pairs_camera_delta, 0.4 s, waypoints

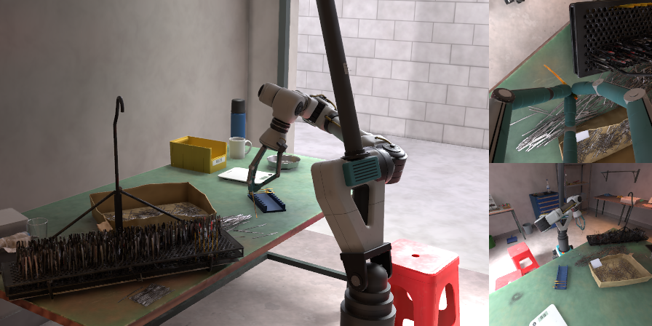R 28 79 2068, -38 90 24, -91 -41 10, 2, tips 0 -5 199, 8 4 199, -7 3 199. Base. Camera 843, 1 -96 -27

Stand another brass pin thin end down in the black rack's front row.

position x=-83 y=+70 z=-115 rotation rx=+3.8 ry=-33.8 rz=-1.5 grip=-2 thumb thumb_x=+0 thumb_y=+1 thumb_z=+0 index index_x=-3 index_y=-1 index_z=-1 middle middle_x=+3 middle_y=-1 middle_z=-1 | base forward=+0 left=+0 turn_left=+0.0
